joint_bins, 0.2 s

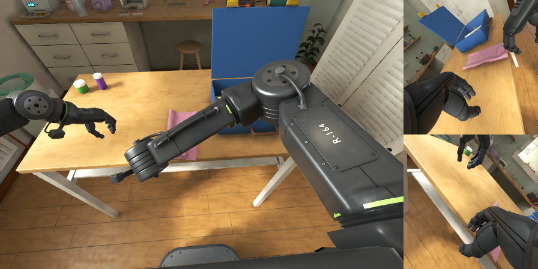R joints 92 -2 -110 108 53 -78 107, 387 124 53, -9 -2 -100, 97 22 -9, 36, tips 12 15 105, 18 64 106, 4 64 105, -10 64 102, -23 66 92. L joints 91 72 -102 103 105 -45 -28, 506 286 100, 0 0 -100, -62 78 0, 22, tips 12 -22 104, 18 -56 105, 4 -57 106, -11 -57 102, -23 -59 92. Torso joints 677. Base. Camera 129 -4 540, 62 -5 -79, -8 -100 0

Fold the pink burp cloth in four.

133 130 123 133 126 133 133 116 128 127 128 128 128 128 128 128 128 128 128 128 128 128 128 128 129 127 133 123 132 136 74 128 128 128 128 127 128 128 127 128 128 127 128 128 128 128 127 128 128 128
